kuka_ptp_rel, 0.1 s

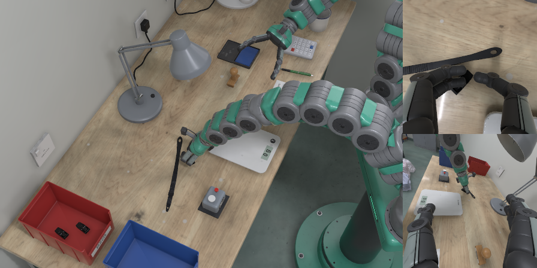R joints 52 5 27 35 24 14 -56, 492 -322 235, 70 62 -36, 72 -59 37, 126, tips 0 -75 146, 12 74 147, -12 74 147. L joints -21 16 -4 21 8 6 88, 747 -108 14, 46 -20 -87, -40 -92 0, 12, tips 0 15 130, 12 -14 131, -12 -14 130. Camera 728 848 1502, -2 -57 -82, -100 5 -1

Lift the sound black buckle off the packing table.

L: PTP_REL {A1 0.00, A2 0.05, A3 -0.02, A4 -0.01, A5 0.02, A6 -0.04, A7 0.01}
L: GRIP(11.6)
